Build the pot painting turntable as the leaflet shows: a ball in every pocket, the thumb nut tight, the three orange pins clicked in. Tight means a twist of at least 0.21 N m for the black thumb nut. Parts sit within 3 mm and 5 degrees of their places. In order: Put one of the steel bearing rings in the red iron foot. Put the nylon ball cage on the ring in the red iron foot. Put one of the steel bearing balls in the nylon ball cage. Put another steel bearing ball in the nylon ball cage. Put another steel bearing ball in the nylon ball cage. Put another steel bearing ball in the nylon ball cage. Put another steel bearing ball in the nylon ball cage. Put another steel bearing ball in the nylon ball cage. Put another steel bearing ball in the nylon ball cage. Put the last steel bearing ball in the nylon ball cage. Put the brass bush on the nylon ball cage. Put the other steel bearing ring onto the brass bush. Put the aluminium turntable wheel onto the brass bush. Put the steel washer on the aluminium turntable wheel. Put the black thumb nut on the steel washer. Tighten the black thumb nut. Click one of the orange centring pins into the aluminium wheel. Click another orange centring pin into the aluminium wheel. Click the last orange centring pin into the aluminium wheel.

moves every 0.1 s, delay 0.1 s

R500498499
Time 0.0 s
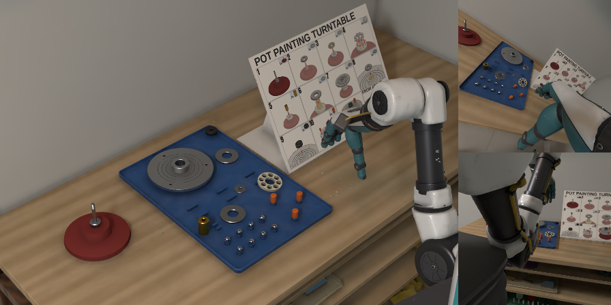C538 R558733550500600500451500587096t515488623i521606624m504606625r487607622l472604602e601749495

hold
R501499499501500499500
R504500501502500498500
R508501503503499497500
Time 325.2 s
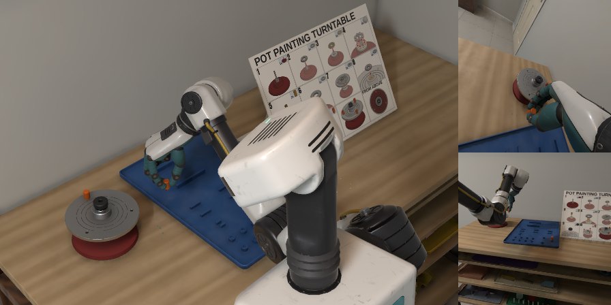C538 R459758560501600499401501486005t516535624i523555625m506555625r490543556l478542551e523746508

R456498491501505500500
R468498493501504501500
R483499496
hold
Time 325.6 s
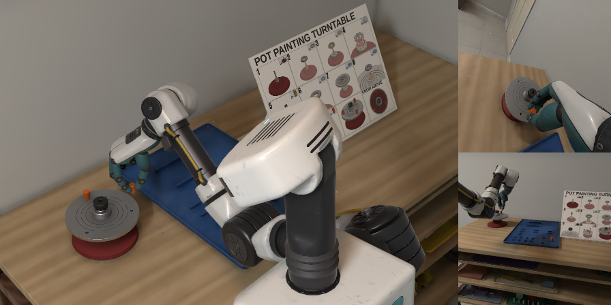C538 R448758558500600499400500491005t516535624i523555625m506555625r490543556l478542551e512742504

Rt499515495
hold
hold
hold
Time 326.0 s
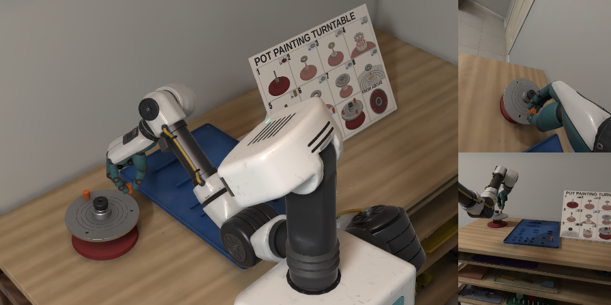C538 R448759558500600500400500491005t516535624i523555625m506555625r490543556l478542551e512742504

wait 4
R500508498
R500517498
R500522498
R500518498
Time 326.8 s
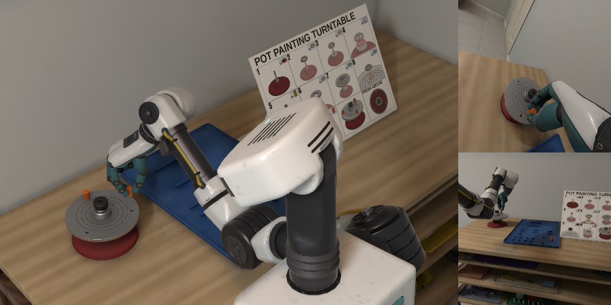C538 R448764558500600500400500491005t516535624i523555625m506555625r490543556l478542551e513744503

R500511498
hold
Rt499514495i499494498
hold
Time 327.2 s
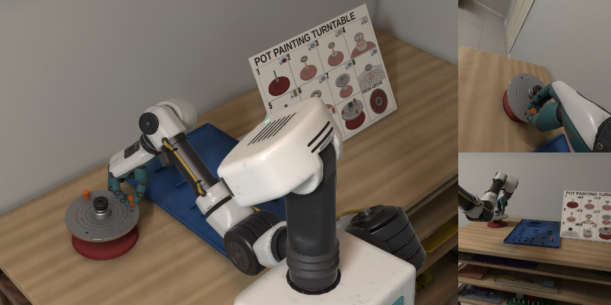C538 R448767558500600500400500491005t516535624i523555625m506555625r490543556l478542551e514745502

hold
hold
Rt498512496i499495498m500491495
Rt498509497i499497499m500492496
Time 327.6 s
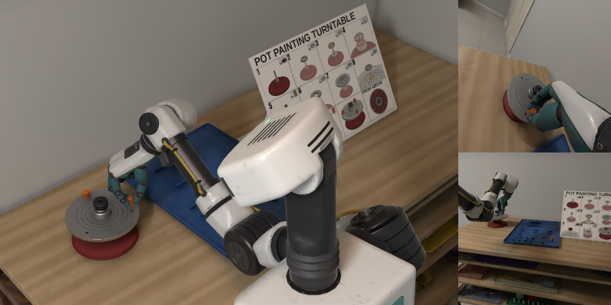C538 R448767558500600500400500491005t515535624i524555625m506555625r490543556l478542551e514745502

hold
Rt498510497
R500500499
R500502498
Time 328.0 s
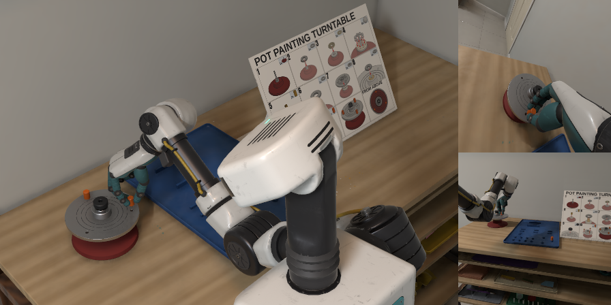C538 R448767558500600500400500491006t515534624i524555625m507555625r490543556l478542551e514745502

R500504498
R500504498
R500504499
R500503499
